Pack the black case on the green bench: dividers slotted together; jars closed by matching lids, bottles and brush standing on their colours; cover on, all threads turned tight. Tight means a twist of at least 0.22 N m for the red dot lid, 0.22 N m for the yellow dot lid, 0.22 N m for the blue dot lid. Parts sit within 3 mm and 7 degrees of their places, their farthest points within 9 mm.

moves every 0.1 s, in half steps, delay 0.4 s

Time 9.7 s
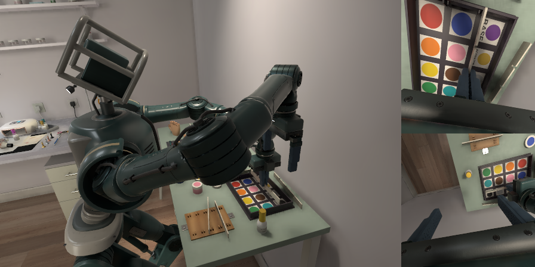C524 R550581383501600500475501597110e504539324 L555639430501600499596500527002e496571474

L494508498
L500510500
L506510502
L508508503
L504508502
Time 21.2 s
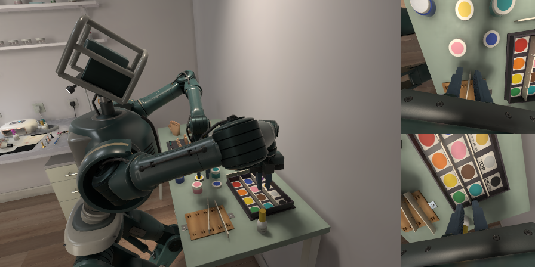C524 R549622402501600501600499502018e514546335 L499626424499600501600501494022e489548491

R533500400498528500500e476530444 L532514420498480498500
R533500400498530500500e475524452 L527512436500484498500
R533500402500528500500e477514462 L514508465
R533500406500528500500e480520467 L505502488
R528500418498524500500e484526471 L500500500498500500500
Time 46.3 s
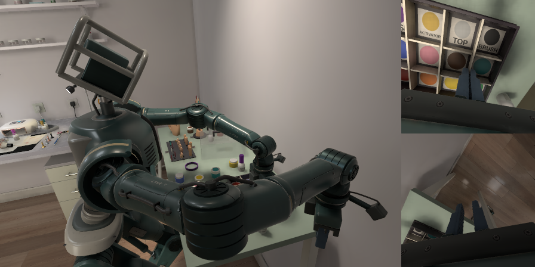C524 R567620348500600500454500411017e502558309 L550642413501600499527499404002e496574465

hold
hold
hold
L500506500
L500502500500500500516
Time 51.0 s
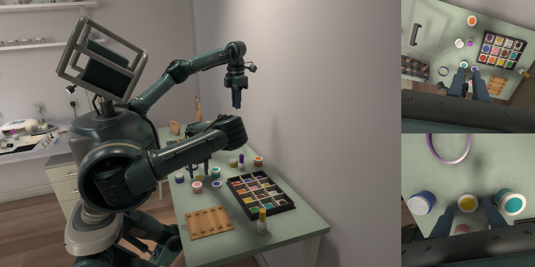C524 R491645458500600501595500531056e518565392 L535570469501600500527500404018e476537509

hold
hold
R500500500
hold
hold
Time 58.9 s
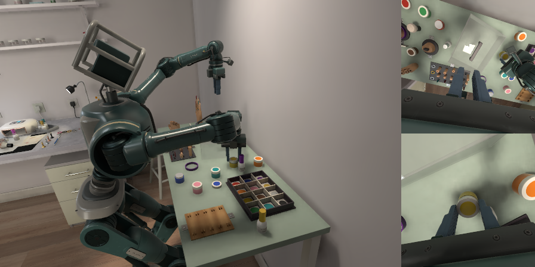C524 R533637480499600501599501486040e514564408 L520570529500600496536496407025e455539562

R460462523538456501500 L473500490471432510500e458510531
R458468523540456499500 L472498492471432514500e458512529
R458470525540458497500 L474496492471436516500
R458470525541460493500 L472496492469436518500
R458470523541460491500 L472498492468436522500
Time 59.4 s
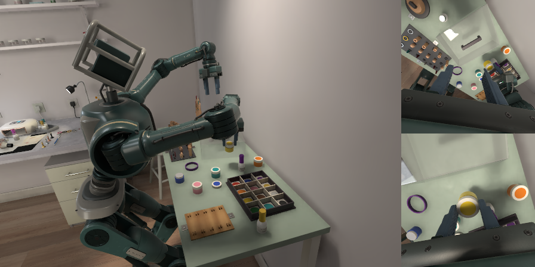C524 R526617484495598521599503510040e514560397 L513570527506597475582481446057e444541570

R458468523543462487500e499526464 L472498492468438526500
R460468523543464485500 L475498490466440530500
R460466523543466483500 L472496492466442530500
R460466523545468481500 L472496494466444534500
R458466521546470479500 L472496492465446536500e457518515
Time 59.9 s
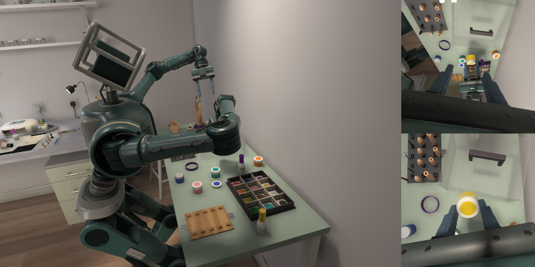C524 R515609491487584552588486546040e514567386 L506569525511588453599491507057e433546578

R458466521546472475500 L474500492463448540500e457520515
R461464519546474473500 L476502492465450542500
R460464521546476473500 L478508494465452544500
R461466519546480473500 L482512495463456544500
R459466519546484471500 L484516495461458547500
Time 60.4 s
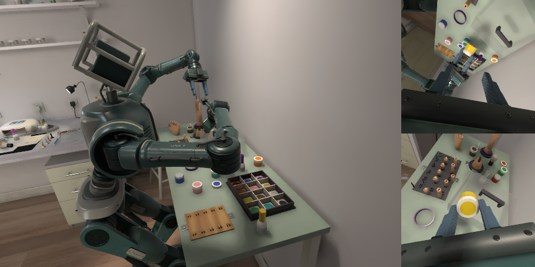C524 R504600497480560577566450556040e513577379 L498568522516574434580529552057e422551583

R461464517546486469500 L484518495462460549500
R461464517548488467500 L484518495462464549500
R461464517548492467500 L484518495460466551500
R465468516542496471500 L484518497460468555500
R473474510532498478500 L482516497460472555500
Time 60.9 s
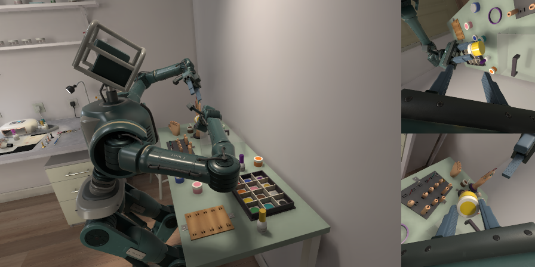C524 R494590502477530593538415537040e511589377 L493571521519555419533574558057e413560586

R484486505519498487500 L482516495460476557500
L484516495460478557500
L484518497460482559500
L484518499460484557500
L484516497460488559500
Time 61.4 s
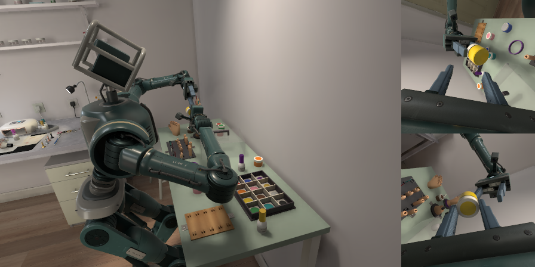C524 R485582506475501597513401504040e510597379 L489576520522534408476593529057e405569587

R500500500 L484514497462492557500
L486514497464496552500
L488512499471498544500
L492508499484498525500
hold
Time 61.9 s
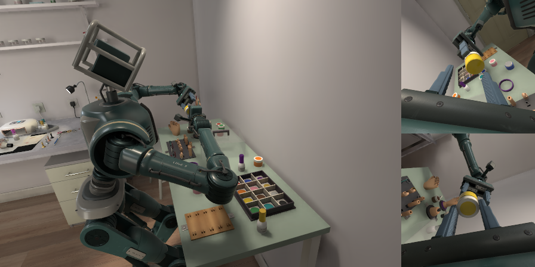C524 R485582506475500597512401503040e510597379 L485580519523511403428569490057e398574587

L500500500500500500500
hold
hold
hold
L504500476498498500500
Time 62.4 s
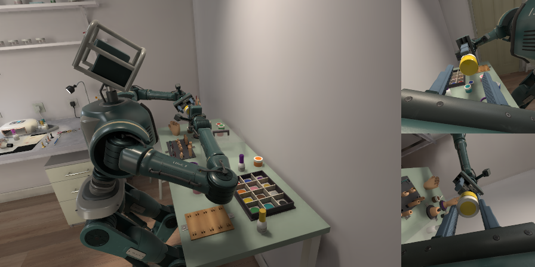C524 R485582506475500597512401503040e510597379 L483582519524500403413545479057e397576586

L507502454
L509502451
L509500461
L506500478
L501500492
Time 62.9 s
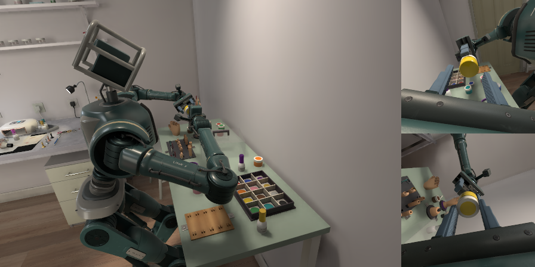C524 R485582506475500597512401503040e510597379 L483582514525499403413545478057e398575587

hold
L500500500500500500483
hold
hold
hold
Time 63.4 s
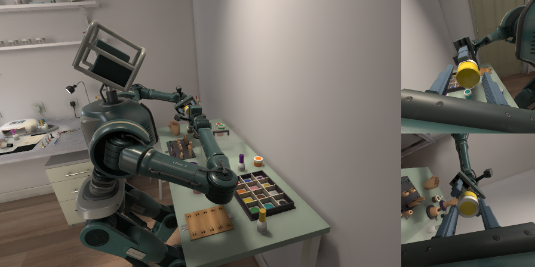C524 R485582506475500597512401503040e510597379 L485582509524499403413545478057e402574587

L500500502500500500497
hold
hold
L500500500500500500496
L500500500500500500508
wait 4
R500500500489500539500 L500500500509500465500
R500500500478500581500 L500500500517500429500
R500500500475500598500e496514504 L500500500522498415500
R500500500475500597500 L500500500522498415500
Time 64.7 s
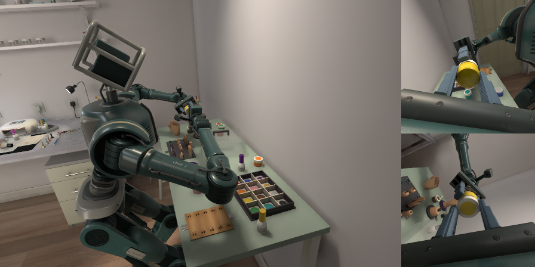C524 R485582506475500597512401503040e510597379 L485582509524499403413545478040e402574587

R500500500473500600500 L500500502522500413500
R500500500473500600500 L500500502522500415500
R500500500473500598500 L498500500524500415500
R498500500473500598500 L498500500524500413500
R500500500473500598500 L498500500522500415500
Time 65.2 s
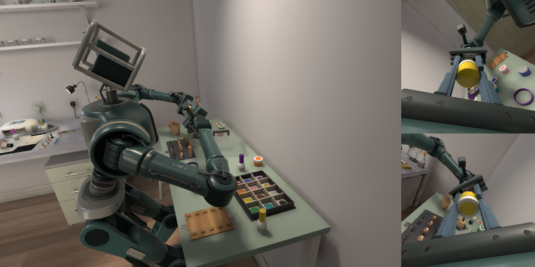C524 R485582506475500597580444521040e508601380 L485582509525498403466593490040e402574587

R500500500473500598500 L500500500522502415500
R500500498473500598500e496512502 L500500500524502415500e502492500
R500500498473500598500 L498500500524500415500
R500500500473500598500 L498500502522500415500
R500502500473500600500 L498502502522500413500
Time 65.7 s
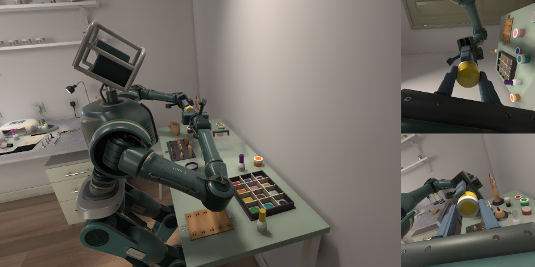C524 R485582506475500597591534523040e507607382 L485582509525499403542590510040e401575587

R502500498473500598500 L500500502522500415500
R502500498473500598500 L500498500522500415500
R500500498473500598500e494514504 L500500502522500415500
R500502498475500595500 L498500502522502419500
R500500498484500563500 L498498502514502445500
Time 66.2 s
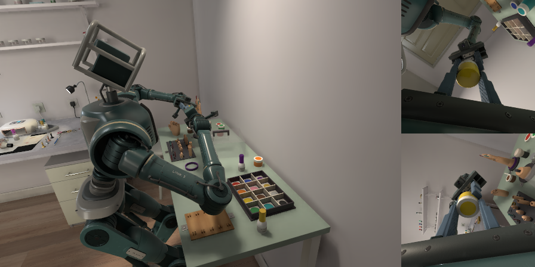C524 R485582506475500597527596507040e504612384 L485582508525499403592531524040e401575587

R500500498490500533500 L498498502508500470500
L498498502503500488500
hold
R502502498 L500500502
hold
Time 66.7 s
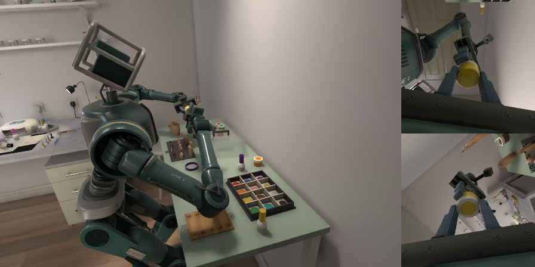C524 R485582506475499597462592491040e503616385 L485582508525499403593472524040e401575587

R502502498498500504500 L500500502500502498500
R502502498492500524500 L500498502505500482500
R500500498487500545500 L500498502509500465500
R500502498484500557500 L498498504511500455500
R500502498484500555500 L500498504511500455500
R502500498489500545500 L500500502511500461500
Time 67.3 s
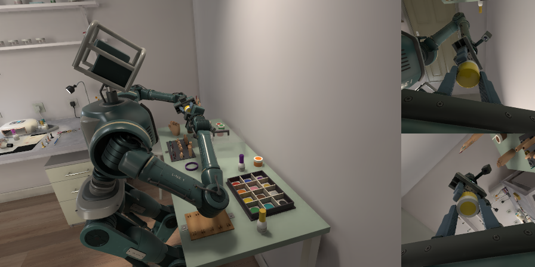C524 R485582506475500597455588489040e503616385 L485582508525499403591466524040e402575587

R500500498492500530500 L500500502508500472500
hold
R500500500497500510500
hold
hold
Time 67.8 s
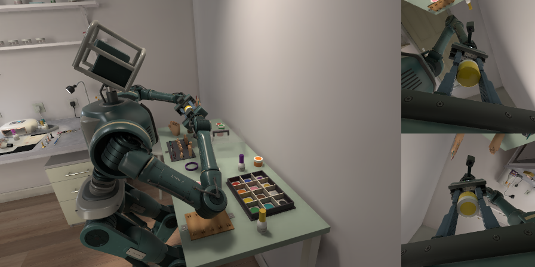C524 R485582506475500597426564481040e501619386 L485582508525499403576438520041e401575587

L500498502500500494516
hold
hold
hold
hold
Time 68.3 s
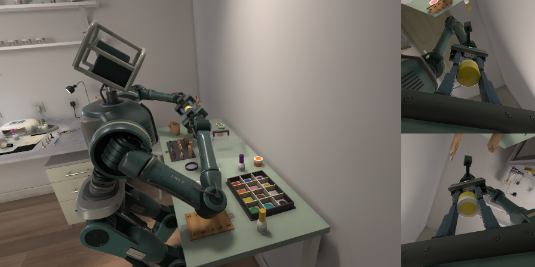C524 R485582506475500597423561480040e501619387 L485582509525499403574436520045e401575587

hold
R510504473496500498500 L492502530502500502500
R522512443490500495500 L488500557504500502500
R535528424477500490500 L502492560520500505500
R546544419465498488500 L523486546537502509500
R552552415459498485500 L538482527545500511500
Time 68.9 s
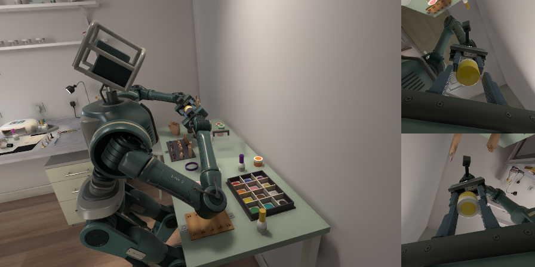C524 R486582504475501597423561480040e501618384 L484582511525499403574435520057e400576587

R554554416455498483500 L543480513547500513500
R554554414453498483500 L544478507547500513500
R556554414453498485500 L544478507549500511500
R554554414455498485500 L544478507547500511500e571442491
R554554412455496483500 L543478509547498511500e575436483
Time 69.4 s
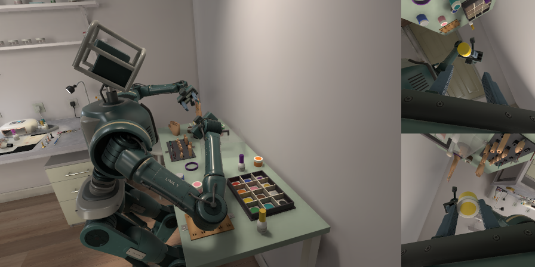C524 R497594482477533591430560460040e500607365 L490579522523531408579438499057e405572587

R554554414455496483500 L541478509547498511500e572436477
R556552412453498485500 L543476511549500513500
R554552410453498485500 L543476511549500513500
R554550410455496485500 L541476511547500511500
R554548410453496485500 L541474513547500511500
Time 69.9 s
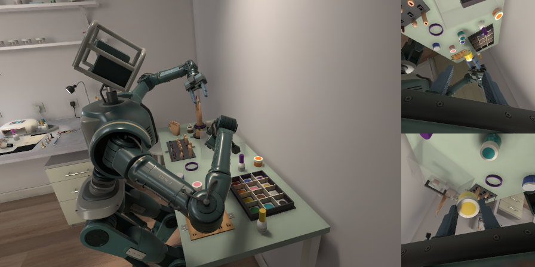C524 R511608459482571569440548436040e498597355 L501573524518569430585453475057e424557584

R554548410453496485500 L541474513547500511500
R556546410455496485500 L541474515547500511500e561436428
R554546410455494487500 L541472515547500511500
R548538421459496489500 L535474512541500511500
R539530437467496490500 L529480510533500508500
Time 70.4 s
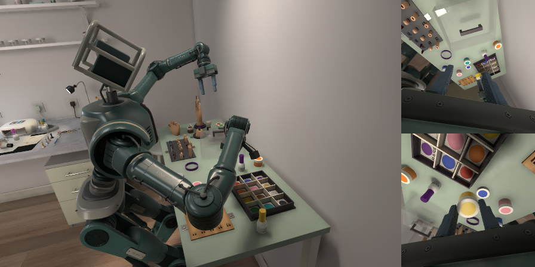C524 R526621435492594532447523419040e498591352 L513566527508594467589478460057e443540570

R522516465482498495500 L518488505520500503500
R507506488494500498500 L506494502508500501500
hold
hold
hold
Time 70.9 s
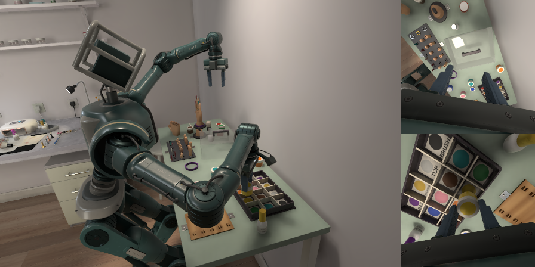C524 R537630416500600501451501413040e498589352 L521560530500600499590500456057e455530554

R502520502502500502500
R502538502504500504500
R502542502502500504500
R500532500
R500520500
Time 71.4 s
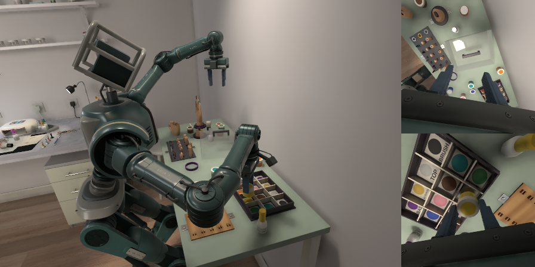C524 R537632416500600501451501413040e498590352 L521560530500600500590500456057e455530553

R500510500500500500513
hold
hold
hold
hold
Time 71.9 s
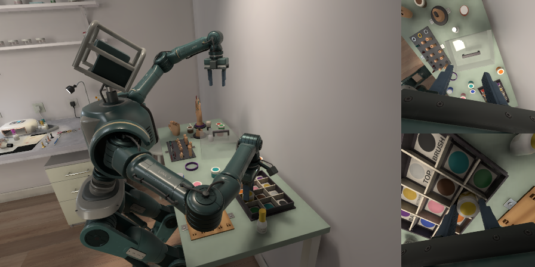C524 R537639417498600502451501413044e498592352 L521560530500600500590500456057e455530554

hold
R500480500 L500522522502496500500
R500456500 L503544546506492500500
R500434500 L503564568508488501500
R502424500498500498500 L505570577510486499500
R502432500e510468505 L506574581510486499500
R500446500498500498500e506466500 L506574581510486499500
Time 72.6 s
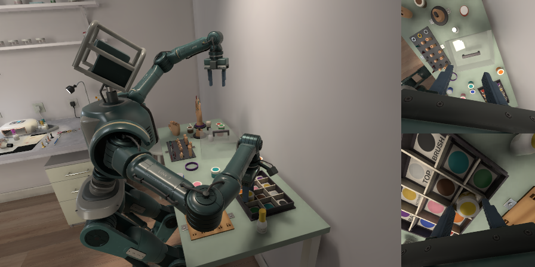C524 R537637416498600502451500413053e498591352 L521563533500600501591501458057e454532556

R500472498 L504574581510486499500
L504572581510486499500
R500500500 L506574581510486499500e493526520
L506574581512486499500
L504572581512486497500
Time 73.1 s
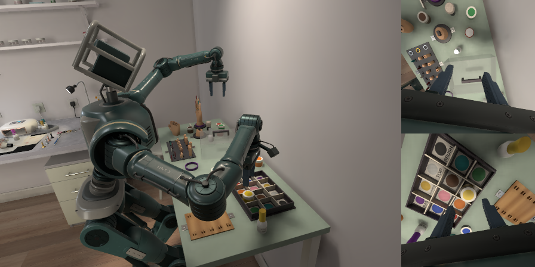C524 R537620416500600500451500413053e500584353 L523582553500599510595503470057e451540566

L504574581510486497500
L504574581510486497500
L506574581510486497500
L506572581510486497500
L506574581512486497500
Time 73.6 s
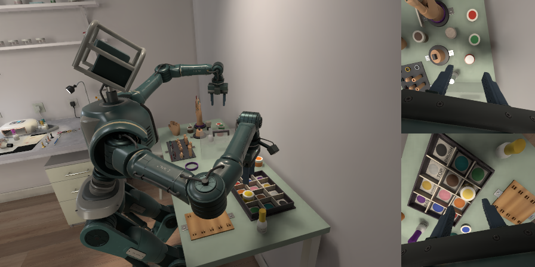C524 R537620416500600500451500413053e500584353 L524602575499598520599504483057e450549570

L507572577512488495500e514548505
L505572577510488495500
L503566570508488495500
L504552556508490497500
L504528530
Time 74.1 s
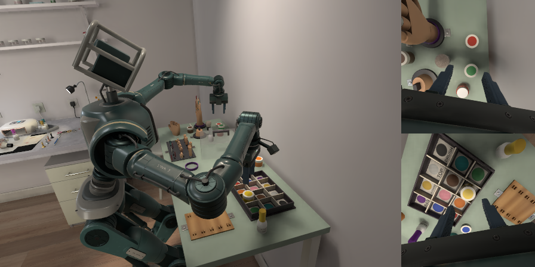C524 R537620416500600500451500413053e500584353 L526622596498596529600503497057e454560572

hold
hold
L500498500
L500504502
L498526504
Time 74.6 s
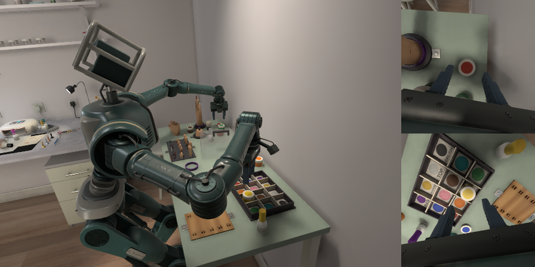C524 R537620416500600500451500413053e500584353 L527635611498594535600500505057e457568571

L496548506
L498554506
L500544502
L500524500500500498500
L500508500
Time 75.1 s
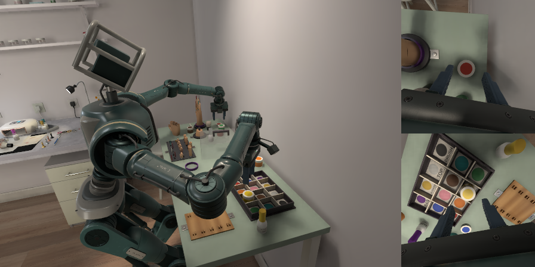C524 R537620416500600500451500413053e500584353 L526638611499594535600500505057e458570571

hold
L500500500500500500481
hold
hold
hold
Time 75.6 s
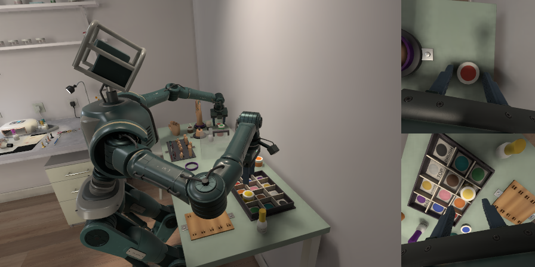C524 R537620416500600500451500413053e500584353 L526646612499594535600499505057e458573571

hold
hold
L500470498500498500495
L501442488500494500500
L499432458498484500500
L497444426498472500500
